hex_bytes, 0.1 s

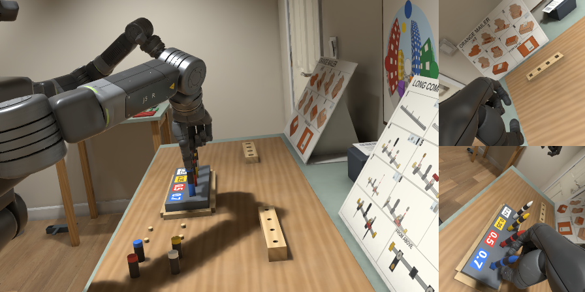R -90 251 906, -1 100 -1, 1 1 100, 11, tips 15 28 125, 15 66 126, 6 43 74, -10 40 66, -21 39 59. L -142 157 1413, 0 100 0, -100 0 0, 15, tips 17 -26 107, 17 -68 108, 6 -43 74, -9 -40 66, -21 -39 59. Base. Camera 371, -2 24 97, 100 10 0

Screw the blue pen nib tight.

8008008008027F5618E25800800800800800800800800800800800800800800800800800800800800800D92800800800800800800800800800800800800800800800800800800
